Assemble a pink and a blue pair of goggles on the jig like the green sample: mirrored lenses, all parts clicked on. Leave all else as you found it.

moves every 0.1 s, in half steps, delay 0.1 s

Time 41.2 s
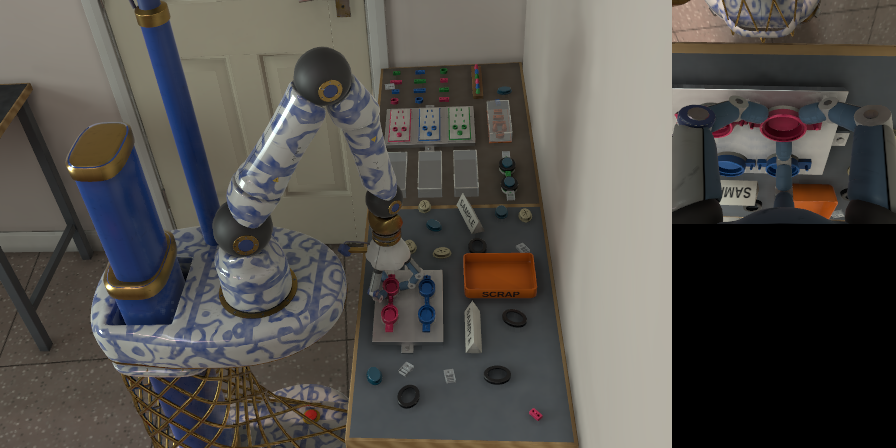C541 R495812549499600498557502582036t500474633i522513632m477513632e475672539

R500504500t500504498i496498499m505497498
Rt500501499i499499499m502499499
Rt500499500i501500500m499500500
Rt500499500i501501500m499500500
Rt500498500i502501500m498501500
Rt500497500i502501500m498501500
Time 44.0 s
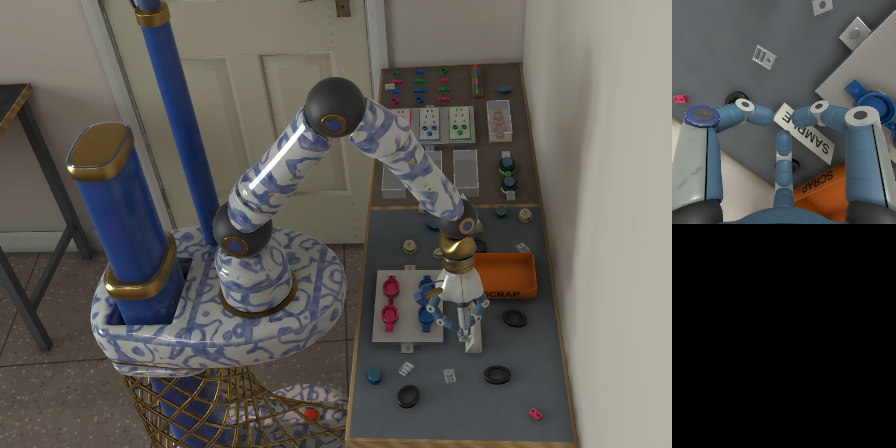C541 R530801505501597476493524597020t500480631i515509631m485509631e479675520

R561500426488466496500t500500501m498501501
R561502426490466495500
R561504424490468495500i501500500
R559504427490468495500
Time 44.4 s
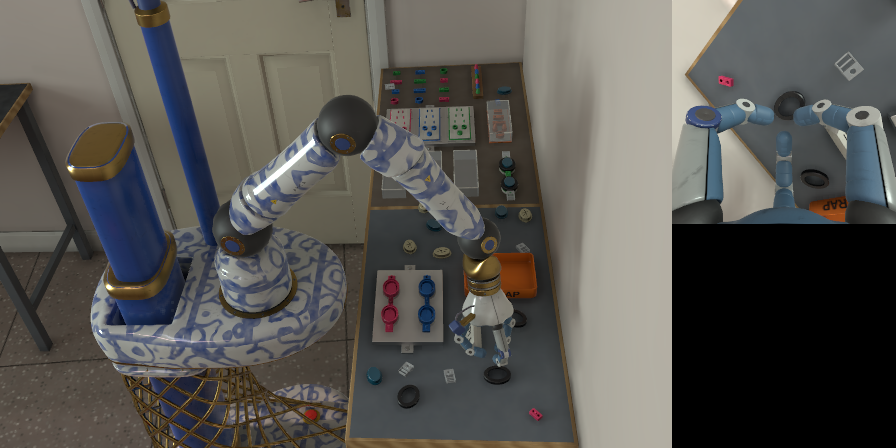C541 R545801486511594469468533589024t500480633i517510633m483510633e485681512

R556510434489468493500
R546516444489468493500
R533518462491474493500
R522516475494480494500
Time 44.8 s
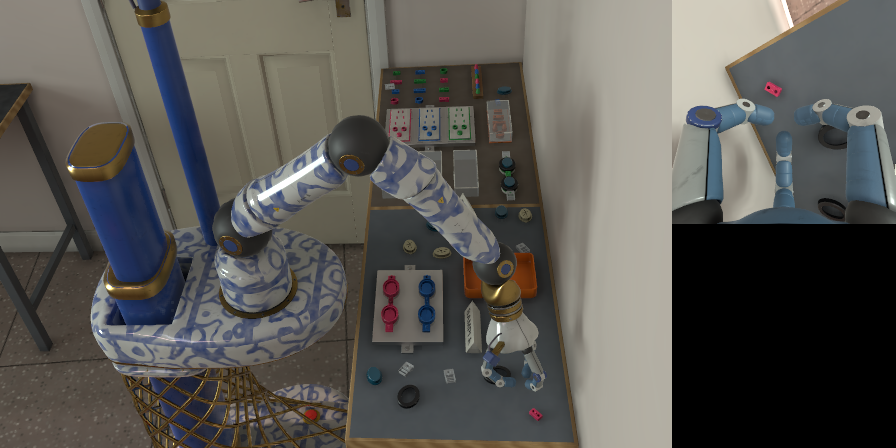C541 R555804473521592466450540577024t500480633i517510633m483510633e488686507

R512512488
R503504498499496498500
hold
R500498500
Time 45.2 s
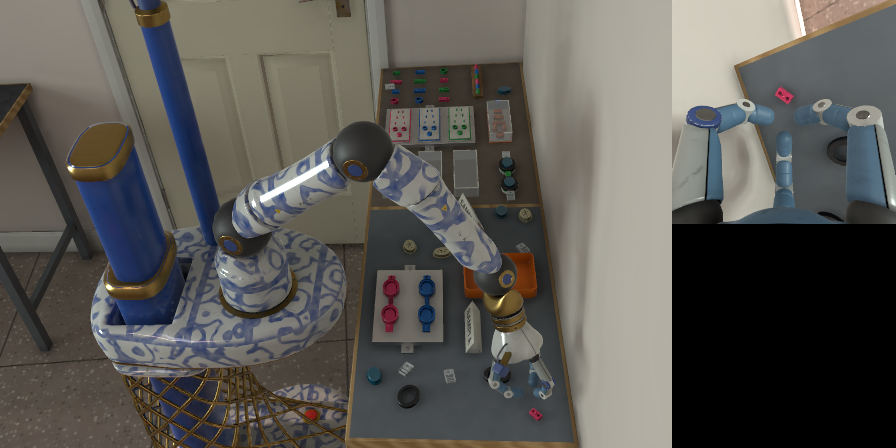C541 R556806472524591466447542574024t500480633i517510633m483510633e489687506

hold
R500500500
R503508493
R505514485
R508518479
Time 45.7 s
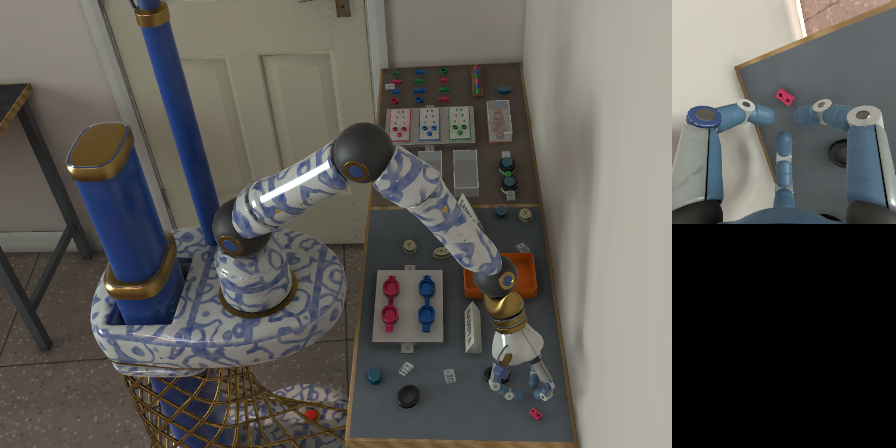C541 R557807470524591466447542574024t500480633i517510633m483510633e490688505

R510522478499498498500
R510524478
R509522480
R506522487
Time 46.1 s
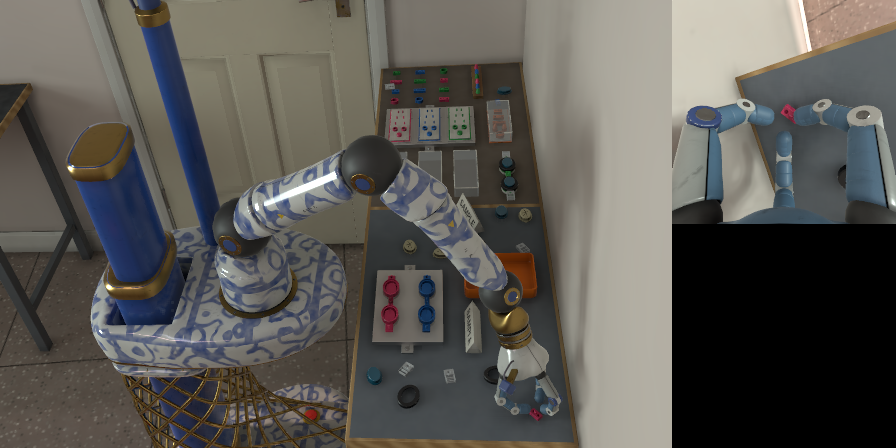C541 R559812465525591466446542573024t500480633i517510633m483510633e493693502

R503520493
R501516497
R501510497
hold
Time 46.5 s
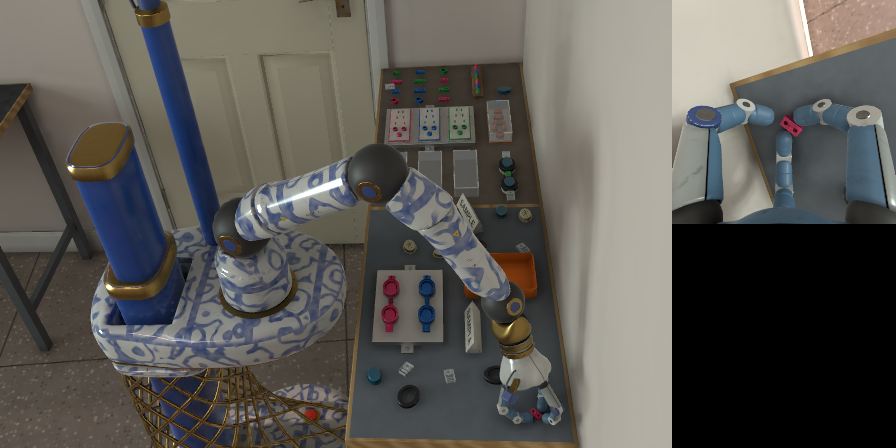C541 R559815465525590466447543573023t500480633i517510632m483509632e494696502

hold
Rt500503500i498499501m502500501
Rt500505500i496498501m504498501
Rt500505500
Rt500505500i496498501m504498501
Rt500501499i498500499m501500499
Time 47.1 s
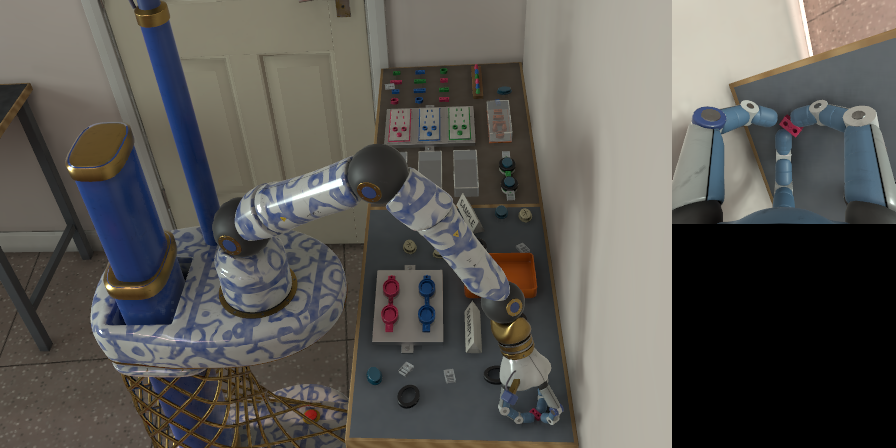C541 R559815464525590466447543573015t500485633i514507632m486507632e494696502

Rt500502498i496498498m504499498
Rt500503497i494497496m506497496
Ri493497496m507497496
hold
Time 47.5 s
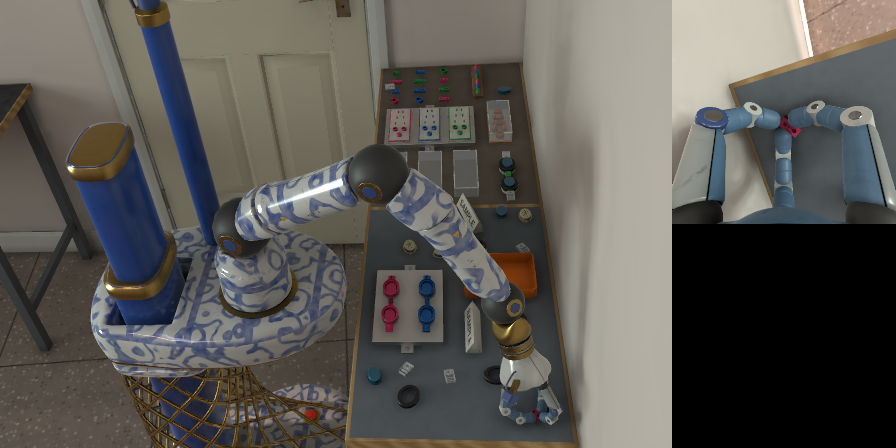C541 R559816464525590466447543573011t500488630i513505632m487505631e495696502

hold
R500490500
R499478503
R494462506500504500500
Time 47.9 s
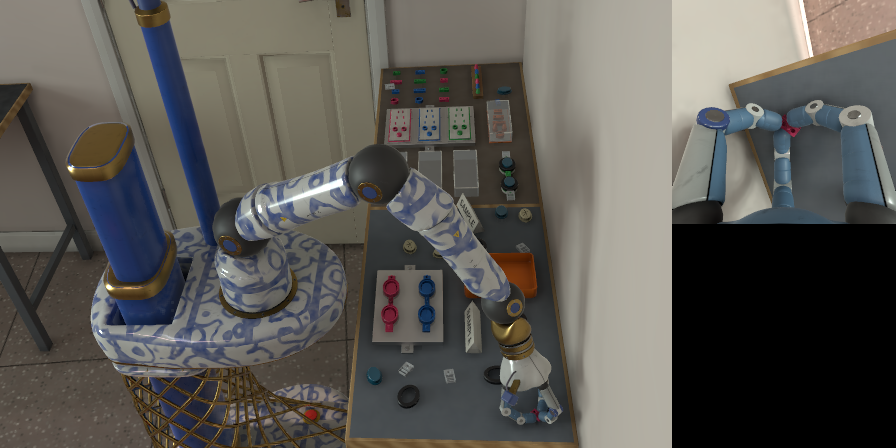C541 R559814464525590466446543573010t500489630i513505632m487505631e494694502

R488450512500508500500
R475448532501514502500
R460454554501518502500
R448470569500520500500
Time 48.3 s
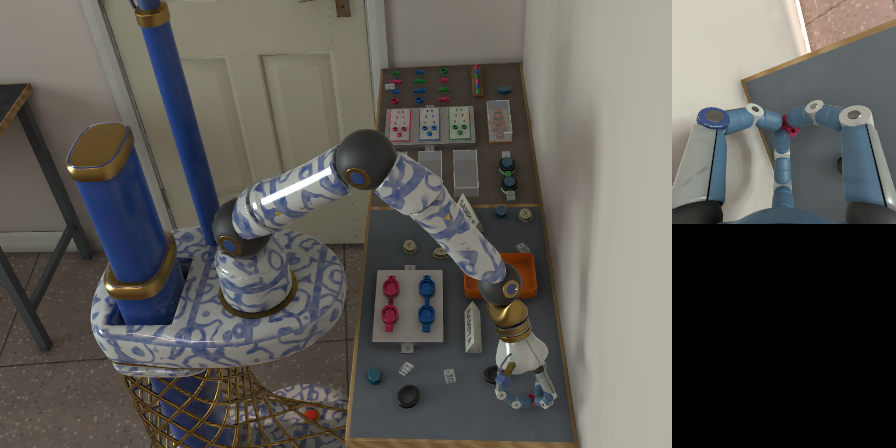C541 R556805468523591464451542576010t500489630i513505632m487505631e489688505

R439486576500520500500
R434494581501520502500
R435498583499520503500
R435502583499520503500
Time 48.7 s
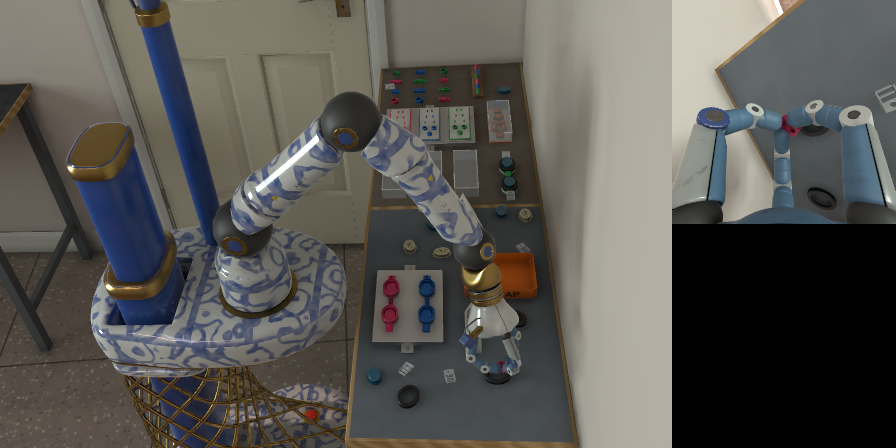C541 R542801486518591461464542583010t500489630i513505632m487505631e484678522

R434502581501520502500
R434500581500520500500
R435500583500520500500
R435502583499520503500
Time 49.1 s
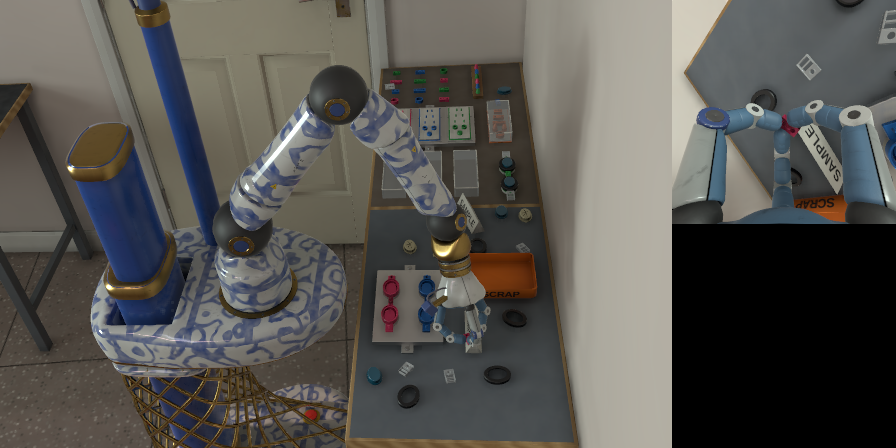C541 R528801504512590459477543587010t500489630i513505632m487505631e479674534

R434502581499520503500
R434502581501520502500
R436500580501520502500
R438502579501520502500
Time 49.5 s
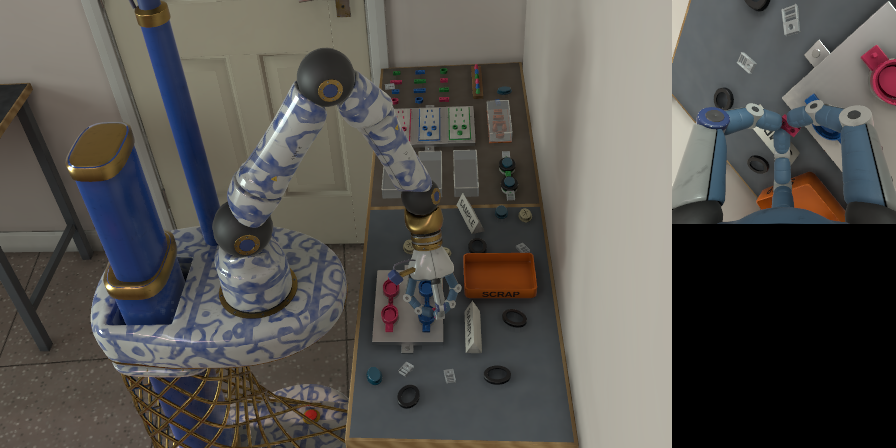C541 R514801522506590458490543590010t500489630i513505632m487505631e474671542

R438504579501520502500
R444504571501518502500
R452506559501518502500
R464508545501516502500
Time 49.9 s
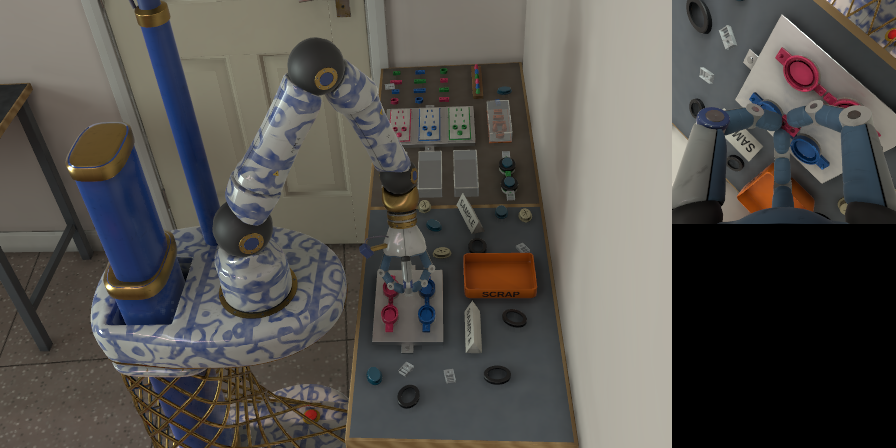C541 R501802538500590457502543590010t500489630i513505632m487505631e471671549

R476508531501512502500
R488504514501508502500
hold
R500500500
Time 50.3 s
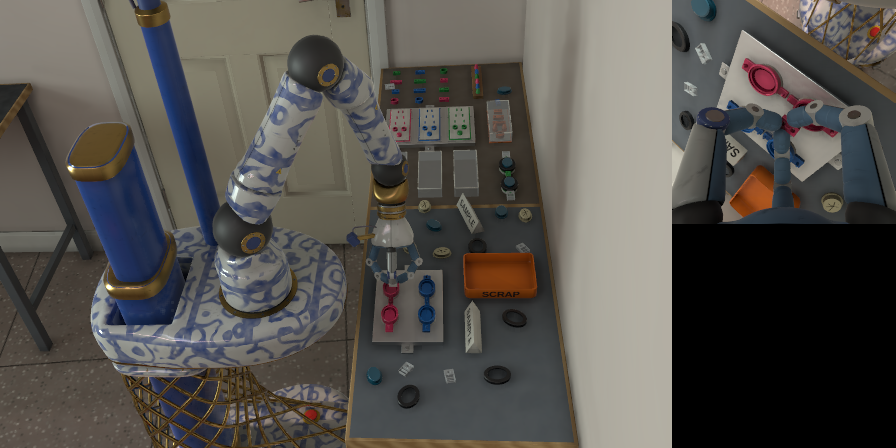C541 R497803544496591458509542590010t500489630i513505632m487505631e471672551

hold
Rm507499496
R499502494
R496506489
R492512484
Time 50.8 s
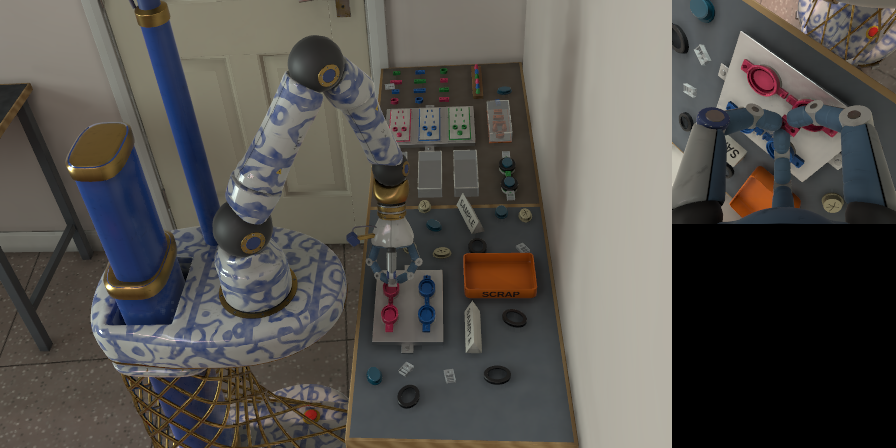C541 R497803543496591458509542590010t500489630i513505632m487505631e471672551

R490514480503498501500
R490514480
R492516484
R496514489
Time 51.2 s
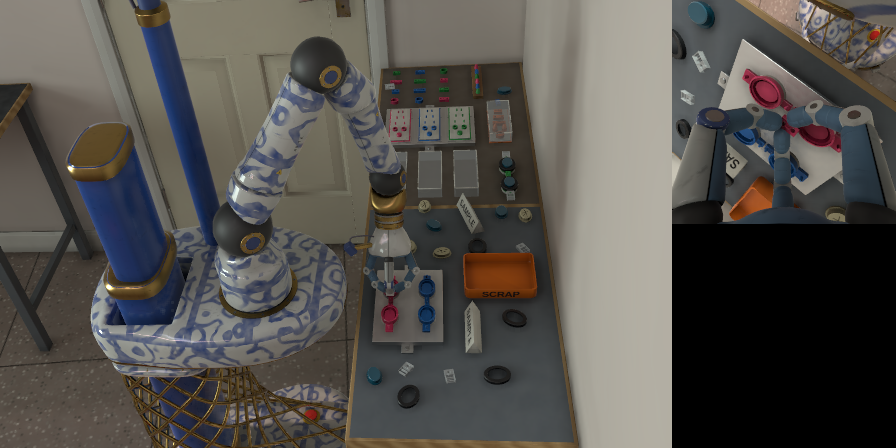C541 R495806539496591459508541591010t500489630i513505632m487505631e472673550

R498512492
R498510497
R500508500
R500508500
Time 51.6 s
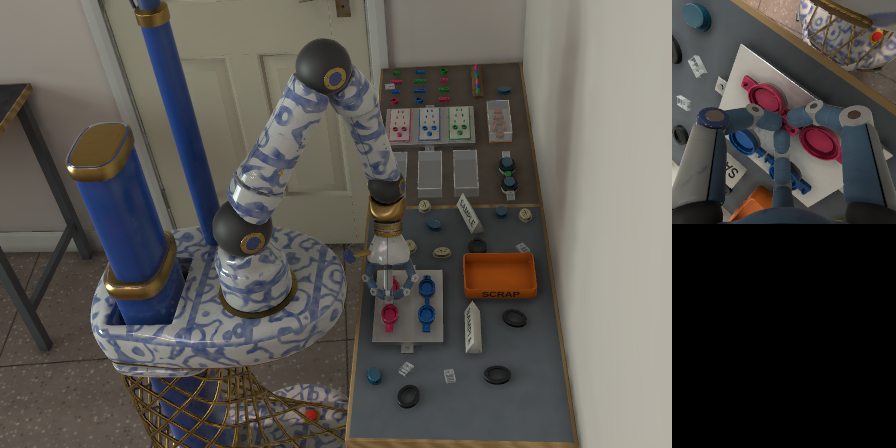C541 R494809538496591459508541591010t500489630i513505632m487505631e475675552

R500508500
R500506500
R500506500
R500504500
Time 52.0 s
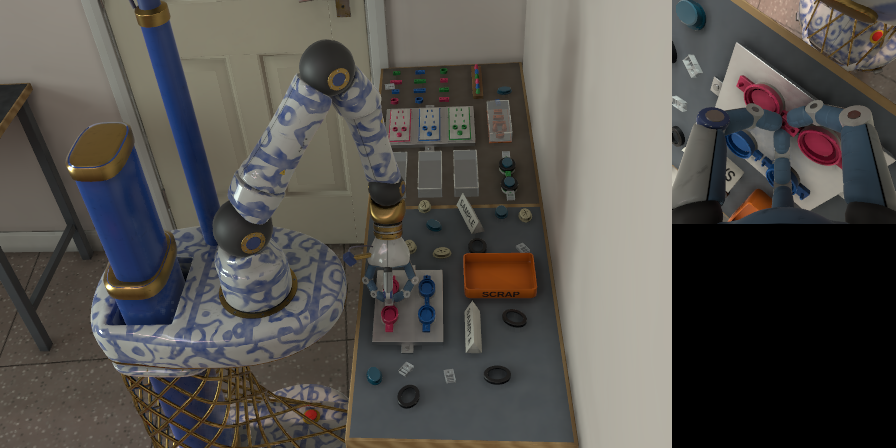C541 R494811538496591459508541591010t500489630i513505632m487505631e476676553

R500504500
hold
Rm507500497
Ri494499497
hold
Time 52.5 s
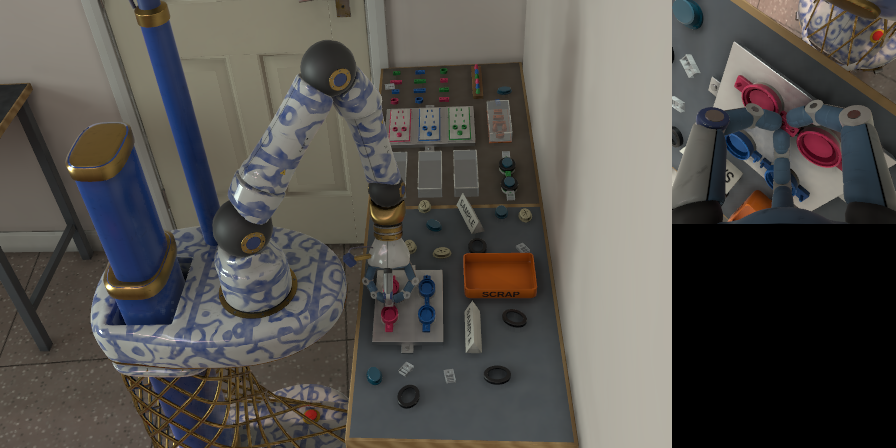C541 R494811538496591459508541591010t500488630i513504631m487504631e476676553

Ri495499498m505500498
Ri498500499m502500499
Rt500499500i501500500m499500500
Rt500498500i501501500m499501500
Rt500497500i502501500m498502500
Ri502502500m498502500
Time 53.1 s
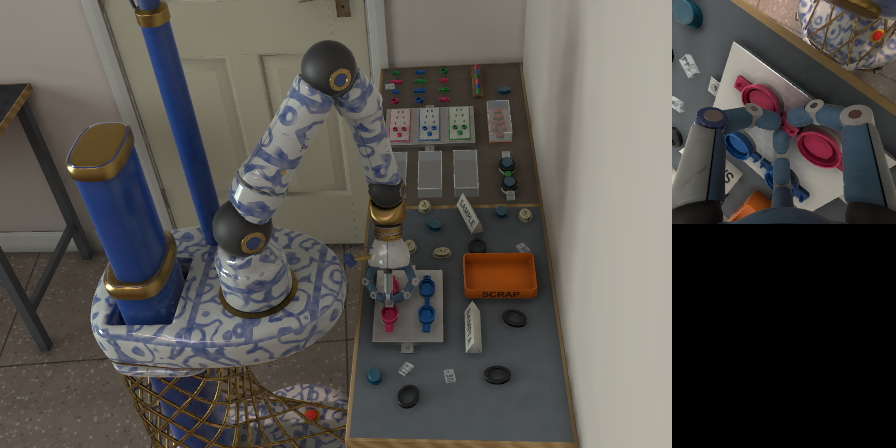C541 R494812538496591459508541591013t500487630i514505631m486505631e476676553

Rt500498500
Rt500497501i501502501m499502501
R500498500t500497502i500502501
R500490500i500502501m500502501
R500484500i500502501
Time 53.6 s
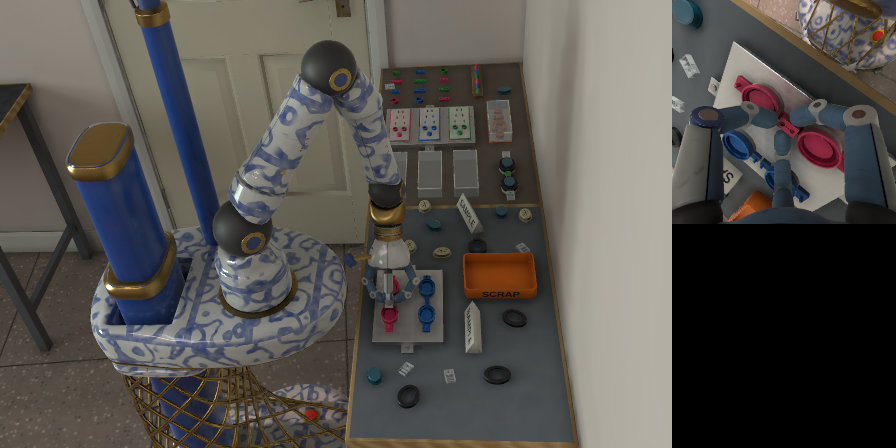C541 R494811538496591459508541591018t500483632i515507632m485507632e476676553

R500484500
R500490500503500501500t500503501i498499501m502500501
R500496500509500499500t500505500i496498500m504498501
R501500502515500498500t500505500i495497499
